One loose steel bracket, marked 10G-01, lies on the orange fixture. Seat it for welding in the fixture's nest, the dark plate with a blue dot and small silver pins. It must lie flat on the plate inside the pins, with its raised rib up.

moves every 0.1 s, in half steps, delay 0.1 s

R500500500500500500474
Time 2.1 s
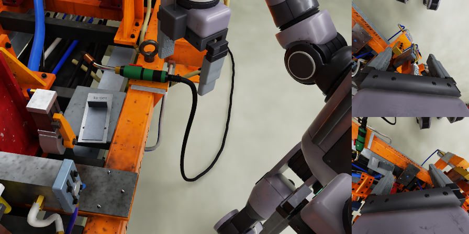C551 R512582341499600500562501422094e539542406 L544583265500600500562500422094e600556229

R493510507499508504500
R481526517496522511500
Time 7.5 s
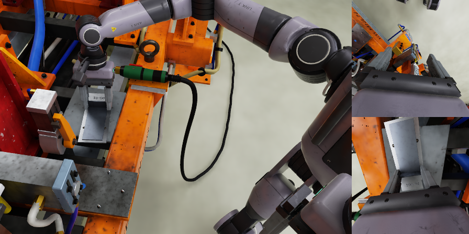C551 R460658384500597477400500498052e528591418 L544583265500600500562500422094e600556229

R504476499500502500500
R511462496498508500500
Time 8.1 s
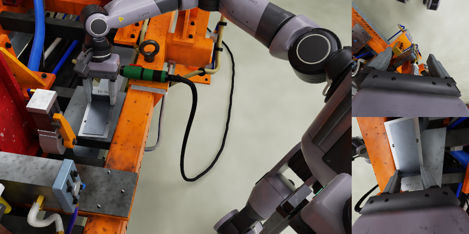C551 R464650383498597478400499505052e531586421 L544583265500600500562500422094e600556229

hold
R500496500
R500496500498502500500
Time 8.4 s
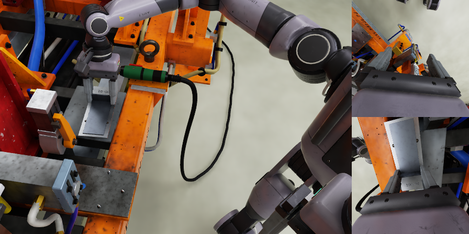C551 R464650383498597477400500505052e531586421 L544583265500600500562500422094e600556229

hold
hold
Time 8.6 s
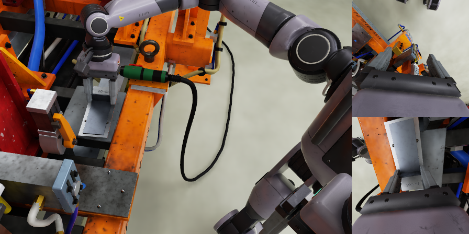C551 R464650383498597477400499505052e531586421 L544583265500600500562500422094e600556229

R508486499498504500500
R517476495498510500500
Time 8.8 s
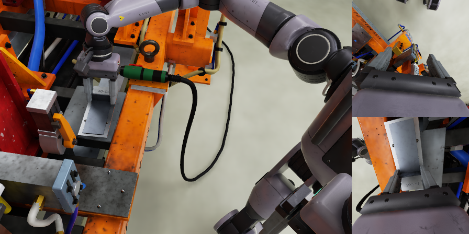C551 R464650383498597477400499506052e532585421 L544583265500600500562500422094e600556229

R533474488500520500500
R547476480500528498500
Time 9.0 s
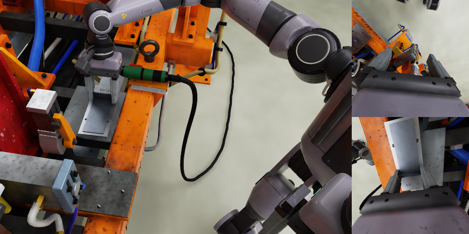C551 R466647382496597477401499511052e534582423 L544583265500600500562500422094e600556229

R557480468498538498500e538464522
R562482457498544498500e536474520
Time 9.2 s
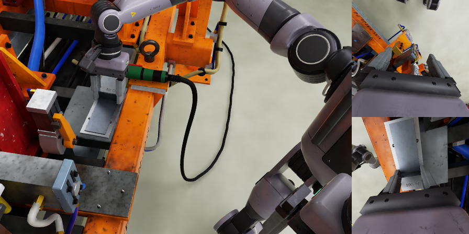C551 R472645380494597478403499523052e539578426 L544583265500600500562500422094e600556229

R560488445498546498500e522482510
R552494438498546498500e509488503
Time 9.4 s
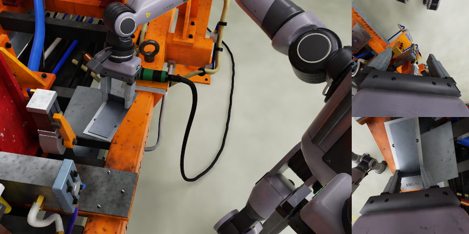C551 R478643375490597479408499539052e541575427 L544583265500600500562500422094e599556229

R541496432498546498500
R528494428498546500500
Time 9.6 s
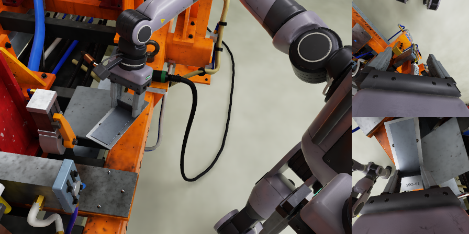C551 R483644367487597481416499555052e541575427 L544583265500600500562500422094e599556229

R518496424498546500500
R507498424498546498500
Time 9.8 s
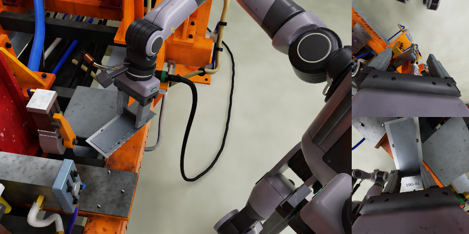C551 R486643359483597484427499569052e536579424 L544583265500600500562500422094e599556229

R499498423498546498500
R491496422498546500500
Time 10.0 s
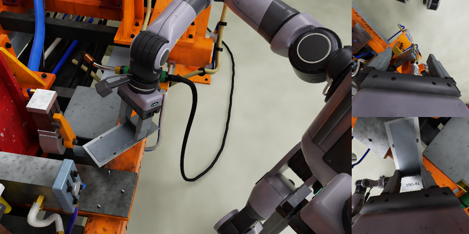C551 R486643351481597486440500580052e530586420 L544583265500600500562500422094e600556229

R483496422500546502500
R477496425500546502500
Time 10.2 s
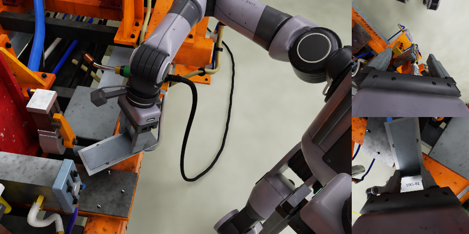C551 R485643343479597490455500590052e523595412 L544583265500600500562500422094e600556229

R470498428498546500500
R464502433498546500500
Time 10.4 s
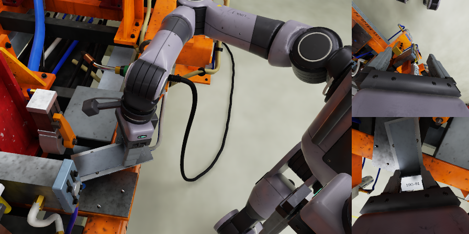C551 R482643335478597494472500596052e517602403 L544583265500600500562500422094e600556229

R460506442498542502500
R455508453500538502500
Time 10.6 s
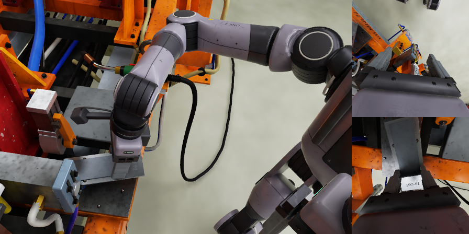C551 R478644328478597497489500599052e513606394 L544583265500600500562500422094e600556229

R460508468500532502500
R467508483498524502500
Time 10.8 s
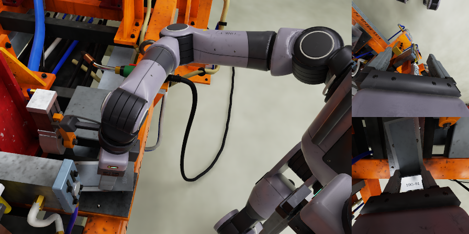C551 R473646323478597501503500600052e511608387 L544583265500600500562500422094e600556229

R479504493498514502500
R491500497
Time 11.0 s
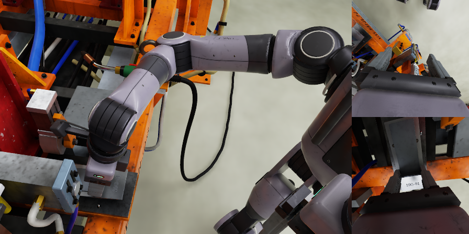C551 R470647322477597502511500599052e511609385 L544583265500600500562500422094e600556229

hold
R500496502501500504500
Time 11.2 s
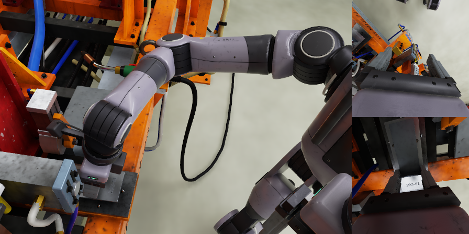C551 R469647322478597503512500599052e511609384 L544583265500600500562500422094e600556229

hold
hold
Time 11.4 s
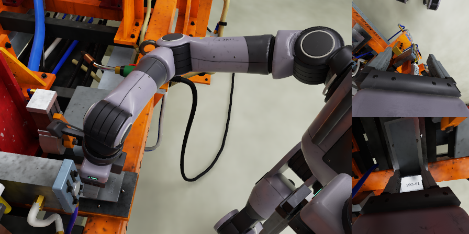C551 R469647322476597503512500599052e511609385 L544583265500600500562500422094e600556229

R500498500
R500502500503502504500
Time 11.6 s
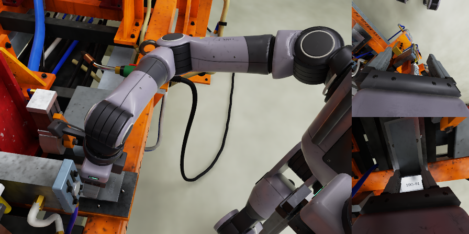C551 R469647322476597503512500599052e511609385 L544583265500600500562500422094e600556229

R500506498503502506500
R500508498
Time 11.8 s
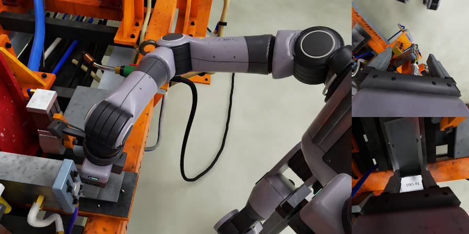C551 R469648322475597504513499599052e511609384 L544583265500600500562500422094e600556229

R500506500
R500506500
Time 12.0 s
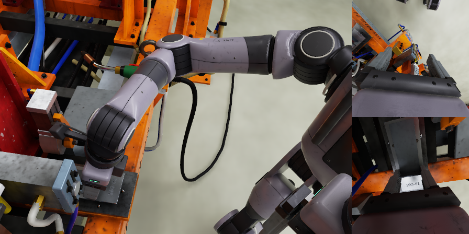C551 R469649322475597504513499599052e511610384 L544583265500600500562500422094e600556229

R500508500
R500508500
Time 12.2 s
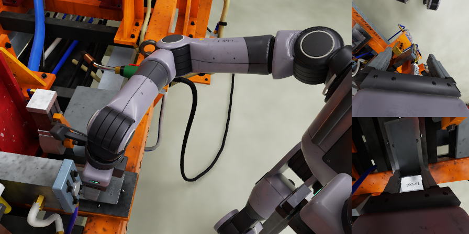C551 R469650322475597504513499599052e511610384 L544583265500600500562500422094e600556229

R500508500
R502508500
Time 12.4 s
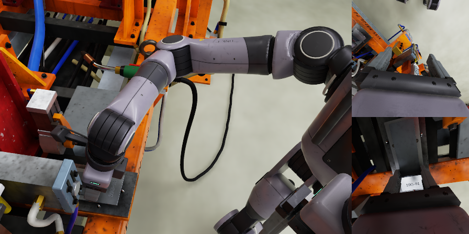C551 R469651322475597504513499599052e511610385 L544583265500600500562500422094e600556229

R502506500
R502502500
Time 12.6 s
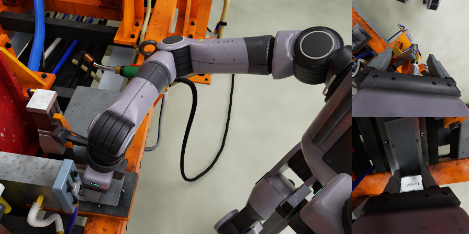C551 R469652322474597504513499599052e511611385 L544583265500600500562500422094e600556229

R502500500
R502500500500500502500
hold
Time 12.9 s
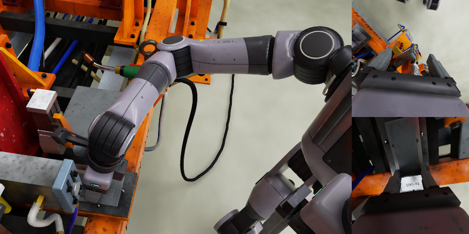C551 R469652322474597504513499599052e511611385 L544583265500600500562500422094e600556229

R500496500
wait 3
R500500500500500500516
hold
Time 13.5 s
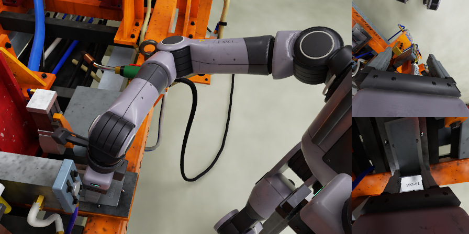C551 R469653322475597504513499599052e511611385 L544583265500600500562500422094e600556229

hold
hold
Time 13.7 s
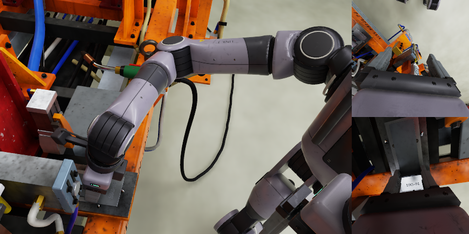C551 R469653322475597504513499599066e511611384 L544583265500600500562500422094e600556229

hold
hold
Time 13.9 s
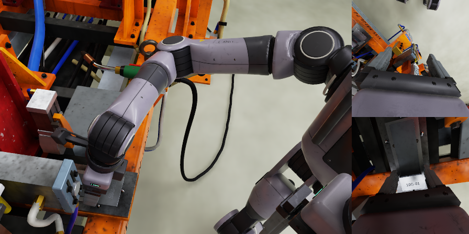C551 R469652322474597504513499599068e511611384 L544583265500600500562500422094e600556229

R500500500
R504484499
R508462499500496502500
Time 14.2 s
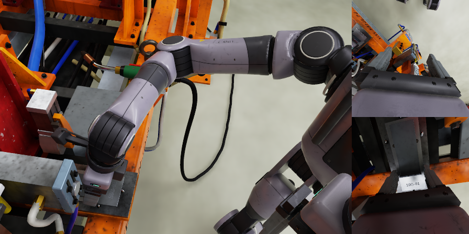C551 R469652322474597505513499599068e511610384 L544583265500600500562500422094e600556229

R518446499497488509500
R530440499496478515500
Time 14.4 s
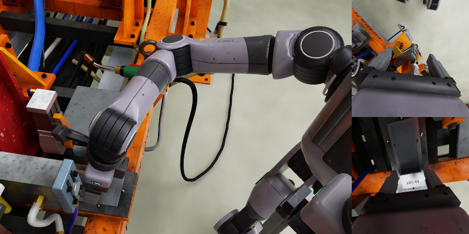C551 R470647321473596504511499599068e511609386 L544583265500600500562500422094e600556229

R547446500497472519500
R559454500497470521500
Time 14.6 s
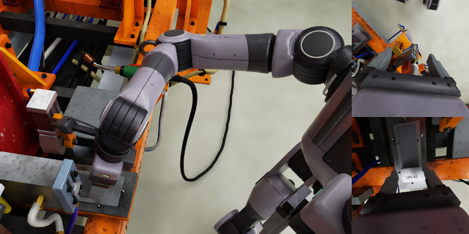C551 R474640321466594499501501600068e512607390 L544583265500600500562500422094e600556229

R567462501497468519500
R567470499497470517500
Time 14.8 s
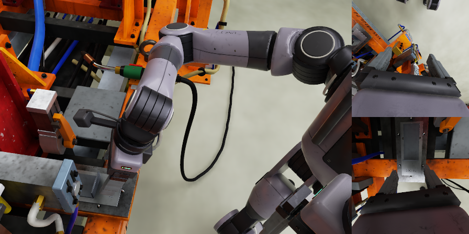C551 R481635321459591494489502599068e513605394 L544583265500600500562500422094e599556229

R557478499496476515500
R545484501498482513500
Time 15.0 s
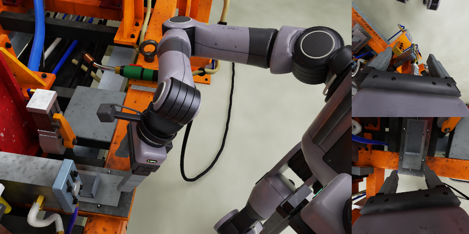C551 R488632321454588488478502598068e514603397 L544583265500600500562500422094e599556229

R527492502499488506500
hold
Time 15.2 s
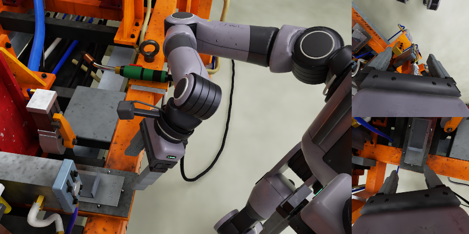C551 R492631321451586485473501596068e515603399 L544583265500600500562500422094e599556229

hold
hold
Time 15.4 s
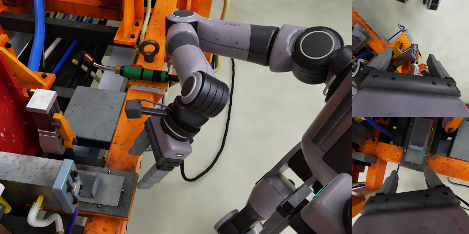C551 R493631321451586484471501596068e515603399 L544583265500600500562500422094e600556229

hold
hold
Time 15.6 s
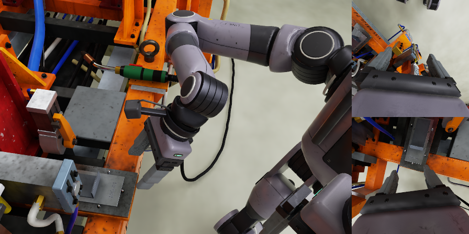C551 R493631321451586484472502596068e515603399 L544583265500600500562500422094e600556229

hold
hold
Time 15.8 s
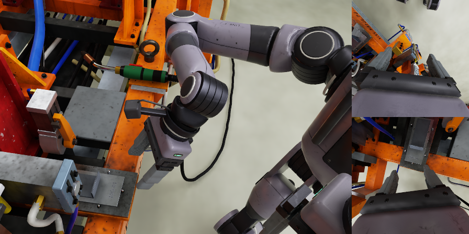C551 R493631321451586484472502596068e515603399 L544583265500600500562500422094e600556229

hold
hold
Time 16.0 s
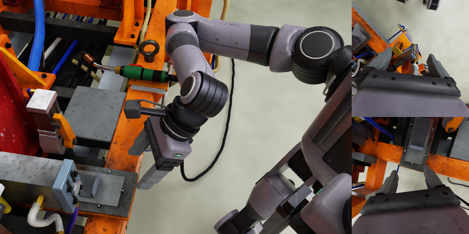C551 R493631321451586484472502596068e515603399 L544583265500600500562500422094e600556229

hold
hold
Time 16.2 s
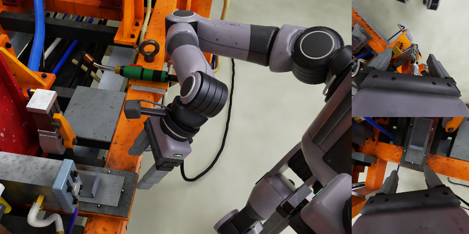C551 R493631321451586484472502596068e515603399 L544583265500600500562500422094e600556229

done
